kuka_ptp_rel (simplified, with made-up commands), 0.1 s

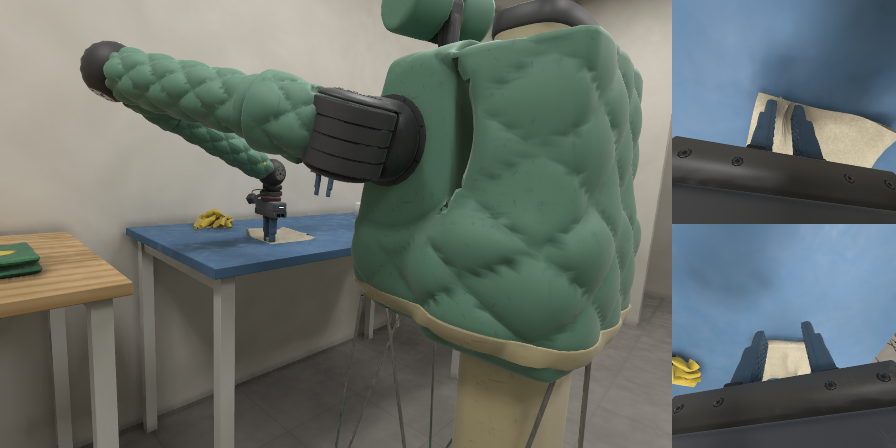R joints 109 58 -107 109 106 -79 -63, 738 -301 951, 0 17 -98, -94 -34 -6, 40. L joints 107 25 -117 114 -86 66 -5, 662 -12 815, 4 -1 -100, 100 0 4, 18. Torso joints 545. Base. Camera -346 670 1040, 71 -69 -14, -69 -72 4

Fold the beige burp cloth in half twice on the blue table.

L: PTP_REL {A1 -0.01, A2 -0.11, A3 -0.06, A4 0.04, A5 0.02, A6 0.13, A7 0.15}
L: GRIP(15.2)
